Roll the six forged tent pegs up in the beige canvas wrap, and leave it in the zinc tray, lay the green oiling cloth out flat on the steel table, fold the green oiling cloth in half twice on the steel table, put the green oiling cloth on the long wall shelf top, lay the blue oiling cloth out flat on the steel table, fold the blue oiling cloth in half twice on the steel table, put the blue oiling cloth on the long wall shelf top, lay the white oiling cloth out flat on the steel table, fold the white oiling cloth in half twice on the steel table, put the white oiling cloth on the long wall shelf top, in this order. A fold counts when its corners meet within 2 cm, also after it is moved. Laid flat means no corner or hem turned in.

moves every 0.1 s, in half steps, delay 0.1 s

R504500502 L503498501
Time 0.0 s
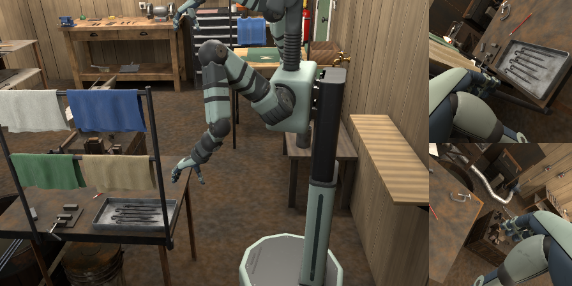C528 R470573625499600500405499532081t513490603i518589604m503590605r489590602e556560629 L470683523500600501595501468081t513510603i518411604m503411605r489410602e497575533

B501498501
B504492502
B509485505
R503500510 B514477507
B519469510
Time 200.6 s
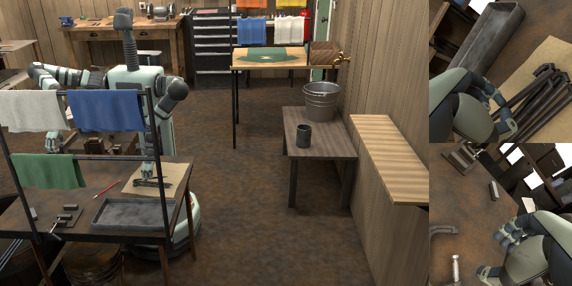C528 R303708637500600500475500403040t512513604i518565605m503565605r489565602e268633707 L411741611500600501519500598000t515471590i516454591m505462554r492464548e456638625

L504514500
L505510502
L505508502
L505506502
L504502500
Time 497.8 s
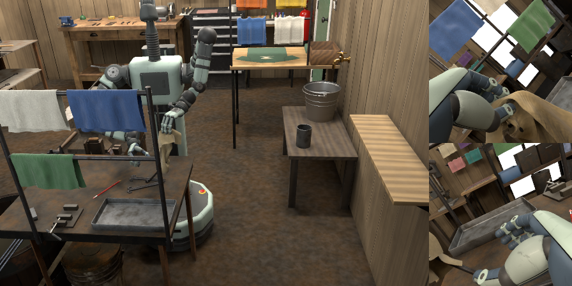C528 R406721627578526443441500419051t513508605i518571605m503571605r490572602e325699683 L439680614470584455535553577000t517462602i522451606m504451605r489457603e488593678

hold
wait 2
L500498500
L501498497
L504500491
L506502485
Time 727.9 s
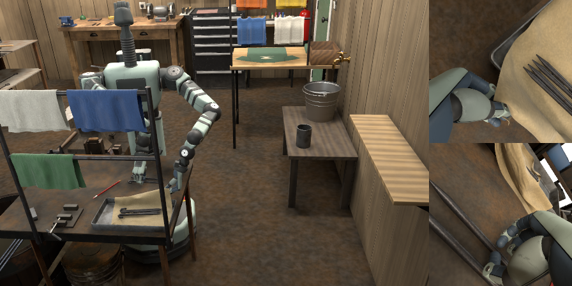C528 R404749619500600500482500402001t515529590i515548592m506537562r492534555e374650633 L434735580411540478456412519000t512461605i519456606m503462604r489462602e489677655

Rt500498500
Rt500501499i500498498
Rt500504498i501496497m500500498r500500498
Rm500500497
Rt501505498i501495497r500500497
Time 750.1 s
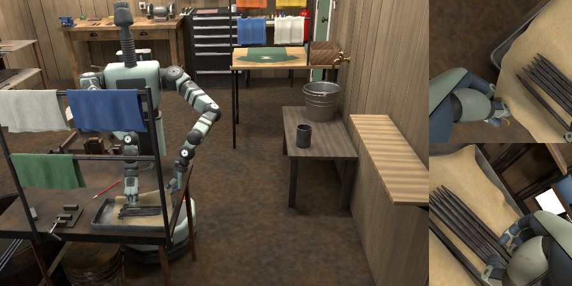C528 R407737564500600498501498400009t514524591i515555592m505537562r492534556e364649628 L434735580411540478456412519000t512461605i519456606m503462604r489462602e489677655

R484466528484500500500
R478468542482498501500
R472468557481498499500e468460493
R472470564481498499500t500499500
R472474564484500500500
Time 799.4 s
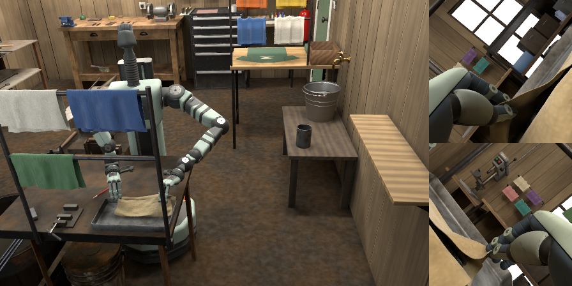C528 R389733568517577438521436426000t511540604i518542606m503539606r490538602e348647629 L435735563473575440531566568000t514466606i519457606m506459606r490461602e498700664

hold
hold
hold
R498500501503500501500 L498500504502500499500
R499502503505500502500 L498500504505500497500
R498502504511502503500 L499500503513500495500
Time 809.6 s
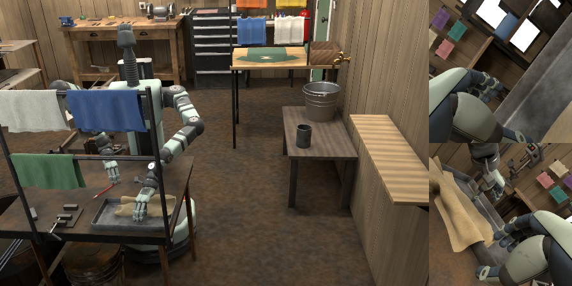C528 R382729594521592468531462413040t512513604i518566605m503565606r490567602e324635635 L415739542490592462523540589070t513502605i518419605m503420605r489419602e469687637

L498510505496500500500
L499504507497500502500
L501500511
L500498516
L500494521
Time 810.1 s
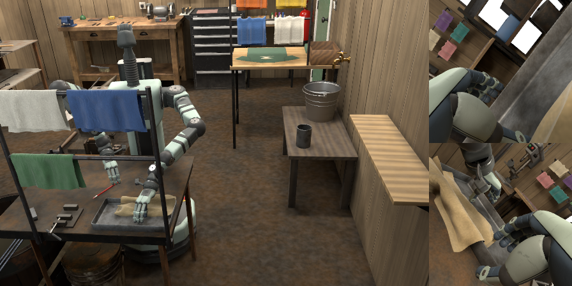C528 R382729594521592468531462413040t512513604i518566605m503565606r490567602e324635635 L415741544489591459522542588070t513502605i518419605m503420605r489419602e471688638

L502490520502500499500
L502488515505500497500
L501488513508500498500
L501488513506500499500
L502488515
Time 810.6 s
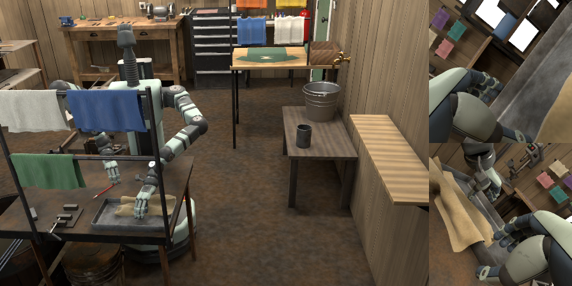C528 R382729594521592468531462413040t512513604i518566605m503565606r490567602e324635635 L416738548491593463523538590069t513501605i518419605m503420605r489419602e474685639

L503490517
L501494518502500499500
L501496518e504504502
L501500518504500500500e507506505
L501504518508500498500
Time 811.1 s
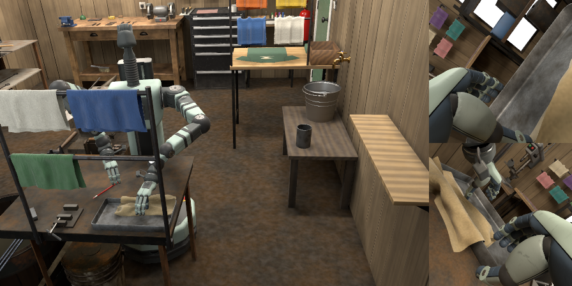C528 R382728594521592468531462413040t512513604i518566605m503565606r490567602e324635635 L416737552491593465523536590069t512501605i518419605m503420605r489419602e477685641

L500504516508500498500
L500504516508500498500
L501506518508500498500
L500506516508500498500
L501504513506500499500
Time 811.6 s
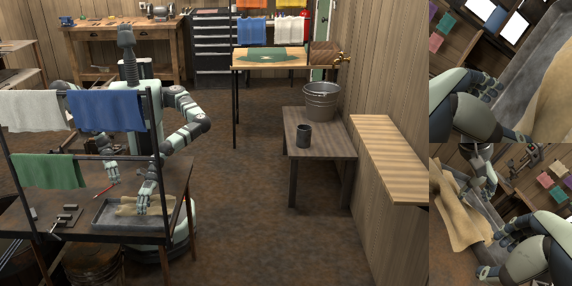C528 R382729594521592468531462413040t512513604i518566605m503565606r490567602e324635635 L417739556493596472524529593070t512502605i518419605m503420605r489419602e477684641

L500504512504500500500
L500504509
L499502507502500499500
hold
hold
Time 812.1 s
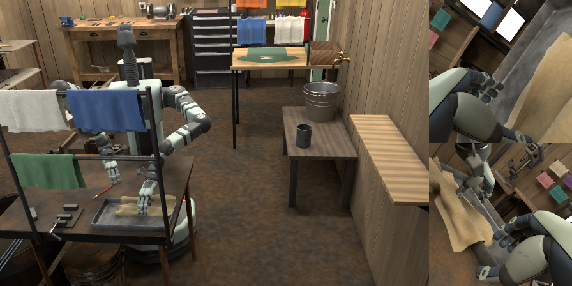C528 R382729594521592468531462413040t512513604i518566605m503565606r490567602e324635635 L417740558494597475524526594070t512502605i518419605m503420605r489419602e477684641

hold
L500494500
L502488499
L503480498
L509476495
L517480493
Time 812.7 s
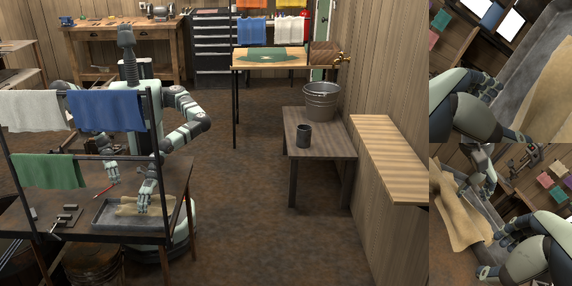C528 R382729594521592468531462413040t512513604i518566605m503565606r490567602e324635635 L417738558494597475524526594070t512502605i518419605m503420605r489419602e477683640

L525484491498498501500
L535486489498496501500
L544488489
L547492490498498501500e519506512
L548494491497496499500
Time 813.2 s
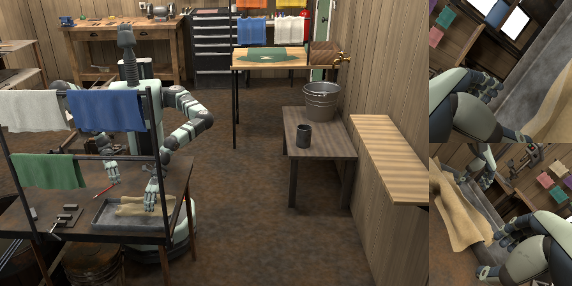C528 R382728594521592468531462413040t512513604i518566605m503565606r490567602e324635635 L426734554494596474522527594070t512502605i518419605m503420605r489419602e480680642

L546500497496496500500
L543500499494496501500
L538506502492496502500
L530508504491496500500
L523506503
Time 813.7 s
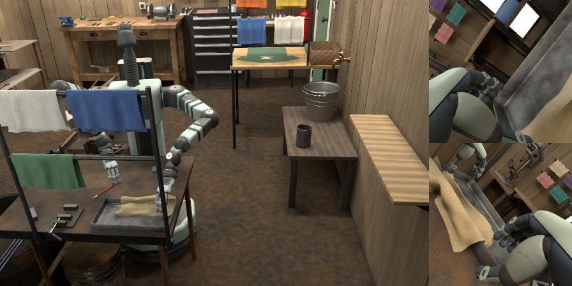C528 R382729594521592468531462413040t512513604i518566605m503565606r490567602e324635635 L438735553494595468518533593070t512502605i518419605m503420605r489419602e488682647

L513502502496498500500
hold
L499500503
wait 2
L500498504
L501500506498500501500
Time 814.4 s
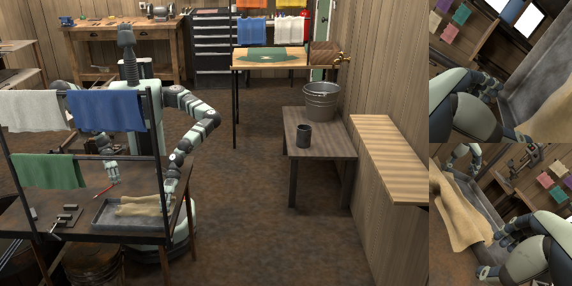C528 R382729594521592468531462413040t512513604i518566605m503565606r490567602e324635635 L440736553494594466517534592070t512502605i518419605m503420605r489419602e489683649

L503504510496500500500
L503506514494500501500
L504508516490500503500
L504510516489500501500
L502512512491500500500
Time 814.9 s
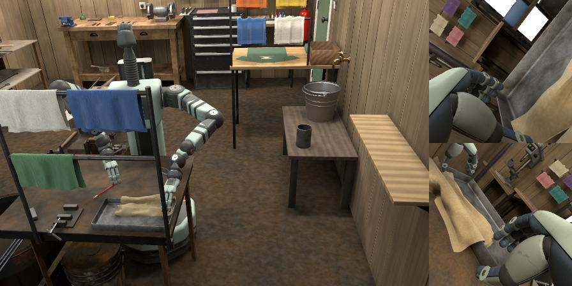C528 R382729594521592468531462413040t512513604i518566605m503565606r490567602e324635635 L441737556493592461517540590070t512502605i518419605m503420605r489419602e492684651

L500512509492500502500
L500514504
L499514503
L497512502
L498508501
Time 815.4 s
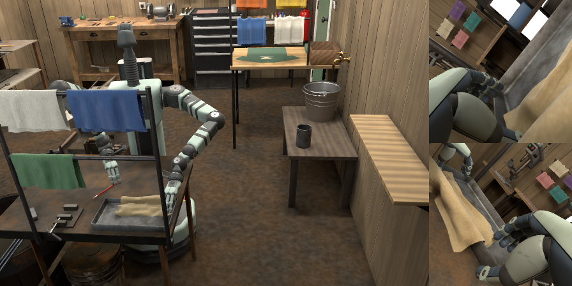C528 R382728594521592467531462413040t512513604i518566605m503565606r490567602e324635635 L441740557492590457516544588070t512502605i518419605m503420605r489419602e493687653

L498508497
L500508491
L499508487
L498508485t501501500e488512491
L496508481e484514488
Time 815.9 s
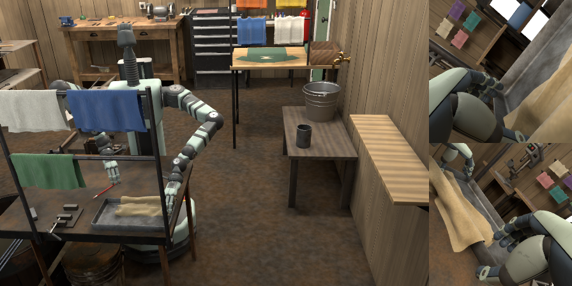C528 R382728594521592467531462413040t512513604i518566605m503565606r490567602e324635635 L441741554492590457516544589070t512502605i518419605m503420605r489419602e492687652

L497508479
L498508480
L497508483t501500500
hold
L498504497
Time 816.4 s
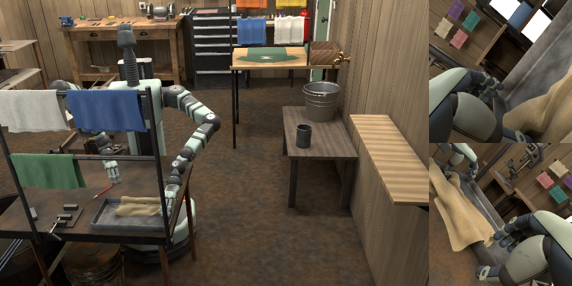C528 R382728594521592467531462413040t512513604i518566605m503565606r490567602e324635635 L441741549492590457516543589070t513502605i518419605m503420605r489419602e488688649

L498498501t501500499
L498490501
L498484504
L498480504
L498484504t499500501
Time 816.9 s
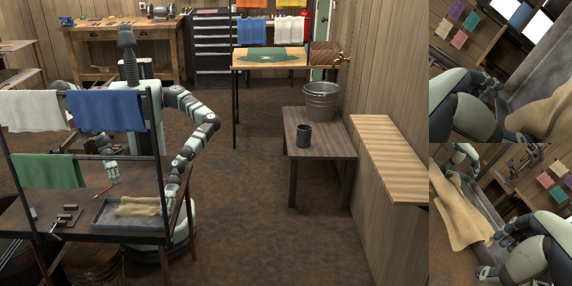C528 R382729594521592468531462413040t512513604i518566605m503565606r490567602e324635635 L440739549492590457516544589070t514502604i518419605m503420605r489419602e488687649

L498488504
hold
hold
hold
R500500500499498498500 L500492504500502500500i500501500
R502500496497494499500t500499500i500501500m500501500 L500484509497506499500t500499500m500502500r500501500
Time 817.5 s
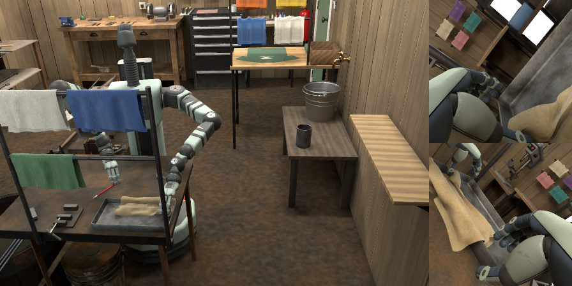C528 R382728594521592468531462413040t512513604i518566605m503565606r490567602e324635635 L440737550492590457516544588070t513502605i518419605m503420605r489419602e489686649

R502502492493490499500 L502470512497510499500t500498500m500501500r500504500
R505504488487484498500t500499500i500501500m500502500r500501500 L504464519497516502500t500490501i500505501m500503500r500506500
R504506486485482497500 L507466524495520503500t500499500i500503500m500503500r500501500
R501506486484480495500t500499500i500501500 L508478530493524504500t500498499i500503499m500504500r500502500
R502506487485482494500 L513486532491526505500t500501499i500499499m500501500
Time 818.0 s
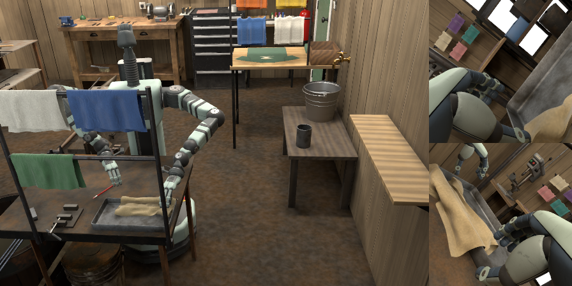C528 R383730590526589462541454421043t512512604i518567605m503567606r489567602e318642632 L441730554485588455527547584061t513497605i518424606m503423605r489423602e496683655

R501504490487484493500r500501500 L519494533490528506500t500494500i500502500m500503500r500503500
R502504492487486493500 L521498534490530506500t500499500m500501500r500501500e524516535
R501506493487486493500 L526498534490530506500t500496500i500504500m500501500r500503500e522514536
R499508494487486493500 L529498534491528508500t500487499i500508500m500504500
R499506494487486493500t500499500m500501500 L526500534489528509500t500498500i500502500m500503500
